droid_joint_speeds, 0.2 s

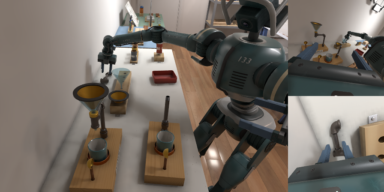R joints 86 74 -98 51 -90 73 99, 434 -686 58, 7 -15 -99, -86 49 -14, 38. L joints 8 40 43 125 -56 86 -24, 331 283 344, 40 -92 -7, -92 -40 6, 110. Torso joints 370. Base. Camera 796 559 669, -39 -75 -53, -90 44 3

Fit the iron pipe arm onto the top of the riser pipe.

[-0.24, -0.11, -0.03, -0.26, 0.09, -0.20, -0.08, 0.66, -0.01, 0.00, 0.01, 0.00, 0.01, 0.01, 0.00, 0.00, 0.000, 0.000, 0.000, 0.00]
